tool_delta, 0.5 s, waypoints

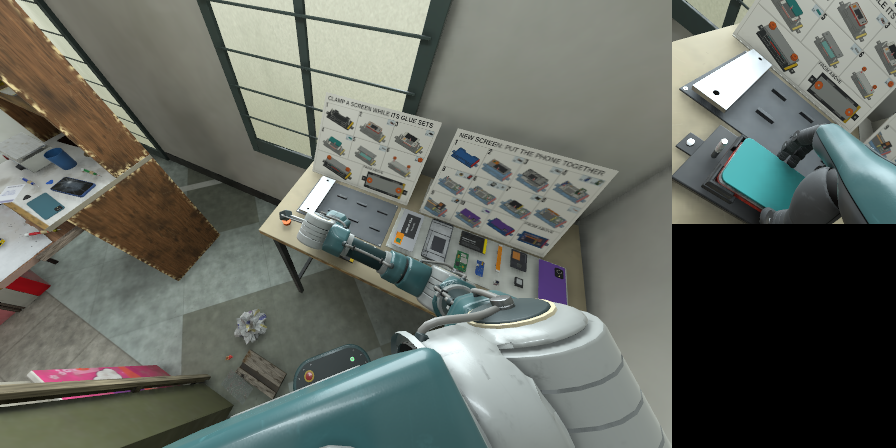R -15 640 368, 0 100 0, 43 0 90, 55, tips 16 12 124, 24 82 126, 6 81 125, -10 42 56, -22 42 51. Base. Head -18 57. Camera 691, 0 84 54, 100 0 0

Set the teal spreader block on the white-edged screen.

R501501508500500499485t500509499i500496500m500495500r500500500l500500500
